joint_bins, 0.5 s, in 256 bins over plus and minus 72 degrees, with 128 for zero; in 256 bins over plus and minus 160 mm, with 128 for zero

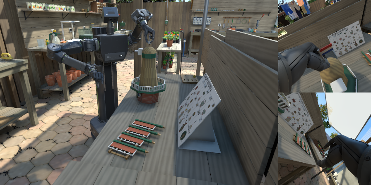R joints 93 79 -122 127 -26 -55 95, 537 -324 170, 72 -22 -66, 70 22 68, 28, tips 12 11 104, 13 68 105, 5 36 62, -8 34 55, -18 33 50. L joints 140 7 -123 74 103 -74 109, 604 20 427, 25 -25 -94, -72 -70 -1, 5, tips 13 -28 104, 13 -53 105, 5 -38 54, -9 -36 49, -18 -34 45. Torso joints 638. Base. Camera 1639 -751 582, -77 51 -38, 55 83 0

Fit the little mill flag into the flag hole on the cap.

128 128 128 128 128 128 128 89 128 128 128 128 128 128 128 128 128 128 128 128 128 128 128 126 132 130 132 126 134 126 0 128 128 128 128 128 128 128 128 128 128 128 128 128 128 128 128 128 128 128
